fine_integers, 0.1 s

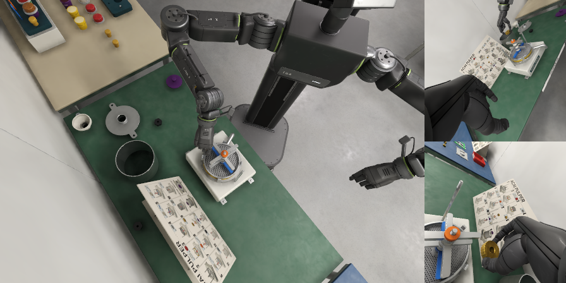R 492 -273 1011, 0 -1 -100, 98 20 0, 17, tips 14 19 104, 13 59 105, 5 38 53, -9 36 47, -18 35 43. L 463 239 1102, 0 0 -100, -50 87 0, 22, tips 12 -15 104, 12 -63 105, 5 -36 62, -8 -34 55, -18 -33 50. Base. Camera 789 -224 1844, -36 -4 -93, -29 95 7
49198,-27274,101064,19772,24276,-130,1673,1374,1910,10429,1346,5905,10511,547,3781,5254,-858,3593,4664,-1828,3506,4286,46291,23861,110202,-8128,30313,-18,2178,1241,-1550,10445,1217,-6347,10540,549,-3628,6217,-828,-3402,5539,-1816,-3316,4970,0,0,0

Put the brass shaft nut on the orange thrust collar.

48109,-21637,101847,17842,25807,-26,149,1479,3634,9955,1468,4248,10076,547,3783,5246,-885,3533,4704,-1778,3430,4354,46290,23870,110198,-8127,30311,-20,2241,1246,-1535,10446,1215,-6300,10542,547,-3634,6232,-828,-3402,5544,-1801,-3317,4980,-1,11,-1
